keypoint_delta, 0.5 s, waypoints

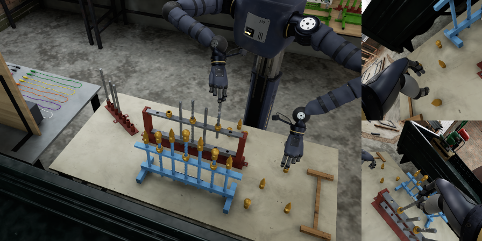R 161 857 979, 0 100 -9, -1 -9 -100, 4, tips 15 37 124, 24 55 125, 6 58 125, -10 43 56, -22 42 51. L 456 1109 835, 0 100 0, 31 0 95, 40, tips 15 -19 124, 24 -74 125, 6 -74 125, -10 -40 66, -21 -39 59. Base. Camera 1252, -1 71 70, 100 1 0

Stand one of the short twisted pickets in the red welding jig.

R500580501500499494500500503t501513496i498493497m500493497r500500500l500500500 L500500500t500500500i500501500m500501500r500500500l500500500 B500500500
